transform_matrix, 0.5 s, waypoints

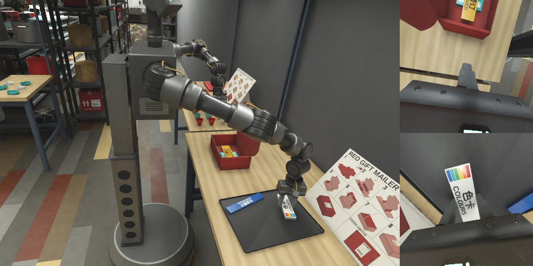R 619 -386 19, 1 0 -100, -99 17 -1, 44. L 428 266 162, 1 -34 -94, -100 -3 0, 0. Base. Camera 77 -1100 787, 15 86 -48, 99 -14 6
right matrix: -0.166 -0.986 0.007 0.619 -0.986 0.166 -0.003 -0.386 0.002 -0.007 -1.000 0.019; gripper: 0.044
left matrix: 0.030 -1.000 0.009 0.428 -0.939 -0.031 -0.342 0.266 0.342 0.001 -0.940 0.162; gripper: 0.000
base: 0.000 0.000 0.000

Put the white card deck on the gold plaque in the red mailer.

right matrix: -0.166 -0.986 0.007 0.615 -0.986 0.166 -0.004 -0.382 0.003 -0.008 -1.000 0.072; gripper: 0.034
